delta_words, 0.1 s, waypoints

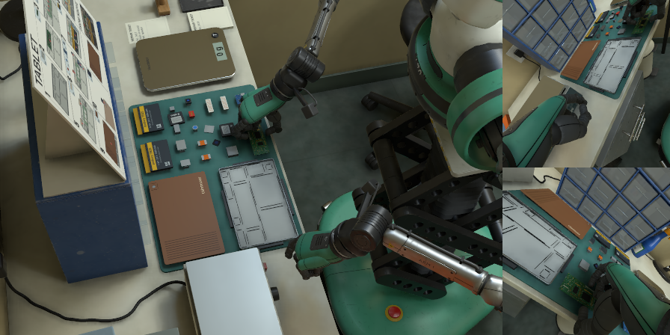R 29 1364 1048, -1 100 0, -97 -1 -24, 23, tips 16 20 106, 16 74 108, 6 44 75, -10 40 66, -22 39 60. L 145 1304 689, 14 99 -4, 95 -14 -27, 0, tips 32 -78 94, 29 -110 121, 5 -41 64, -10 -38 59, -22 -37 55. Base. Camera 1370, 1 82 58, 100 -1 0

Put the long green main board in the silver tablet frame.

R left 1 tipaway 0 close 8t501505500i501492499m500500499r500500500l500500500 L right 0 tipaway 0t501501500i500500500m500500500r500501500l501500500 B500500500
